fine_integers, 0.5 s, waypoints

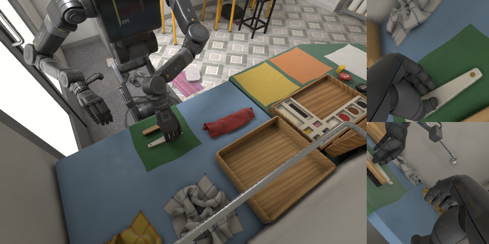R 392 -305 82, 62 0 -79, 75 31 59, 60, tips 15 9 124, 21 84 126, 4 85 125, -13 85 122, -27 83 111. L 565 -120 24, 0 0 -100, -100 8 0, 13, tips 15 -35 124, 21 -63 126, 4 -63 125, -13 -64 122, -29 -65 110. Base. Camera 926 -244 663, -50 28 -82, 52 85 -2
39218,-30529,8224,15037,20664,5163,6004,1532,918,12444,2121,8389,12567,381,8454,12535,-1252,8485,12179,-2667,8342,11074,56527,-12011,2391,-21332,23043,-21,1257,1466,-3517,12411,2143,-6282,12574,403,-6265,12502,-1251,-6370,12217,-2870,-6541,11015,0,0,0

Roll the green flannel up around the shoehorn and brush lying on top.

39359,-30553,8167,15044,20674,5155,6038,1546,884,12445,2124,8383,12570,363,8481,12529,-1256,8466,12177,-2734,8704,10875,56508,-11960,1778,-21335,23039,49,4108,1508,-1903,12460,2073,-7426,12492,412,-7404,12517,-1248,-7400,12197,-2734,-7670,10896,8,0,0
